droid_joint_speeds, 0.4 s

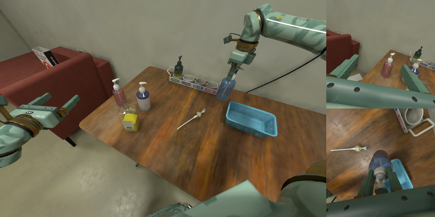R joints 122 67 -111 81 -118 111 132, 510 -488 248, 0 0 -100, 40 -91 0, 30. L joints 75 66 -83 121 -8 -35 -78, 593 212 261, 90 -41 -13, -42 -91 -2, 100. Torso joints 273. Base. Head -20 48. Camera 167 -27 556, 63 -23 -74, -34 -94 0

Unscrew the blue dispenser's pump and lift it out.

[-0.02, -0.01, 0.02, 0.09, 0.01, -0.01, 0.05, 0.79, -0.06, -0.04, 0.00, 0.04, -0.03, -0.09, 0.03, 0.05, 0.000, 0.000, 0.000, 0.000, 0.00, 0.00]
